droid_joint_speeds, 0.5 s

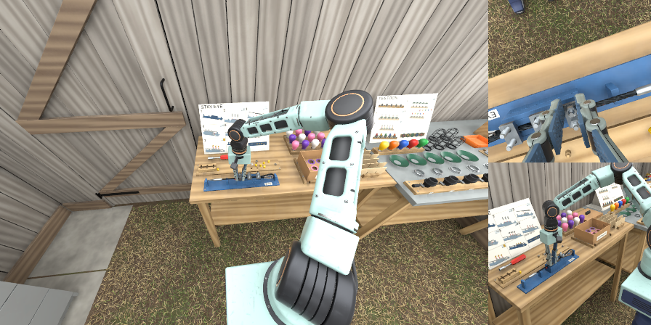R joints 35 62 65 105 -67 61 63, 509 88 82, 1 0 -100, 9 100 0, 18. Torso joints 438. Base. Camera 0 126 725, 68 -8 -73, -12 -99 0

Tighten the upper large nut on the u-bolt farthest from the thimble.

[0.10, 0.17, 0.17, -0.01, -0.18, 0.17, -1.92, 0.87, 0.003, 0.000, 0.000, 0.000]
